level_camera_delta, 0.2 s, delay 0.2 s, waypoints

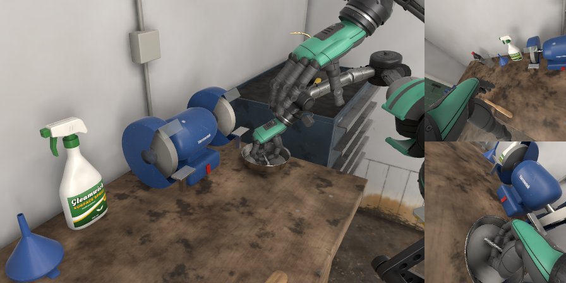R 157 553 911, 0 100 0, -98 0 -18, 2, tips 17 34 106, 19 56 108, 6 45 63, -10 42 56, -22 42 50. L 161 214 548, 0 100 0, 98 0 18, 96, tips 15 12 123, 21 -106 124, 4 -106 125, -13 -107 122, -28 -104 102. Camera 1444, -1 47 88, 100 1 0

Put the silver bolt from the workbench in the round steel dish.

R499442500500502500512t499491500i499511500m500499504r500499503l500499502 L500499500499500500500
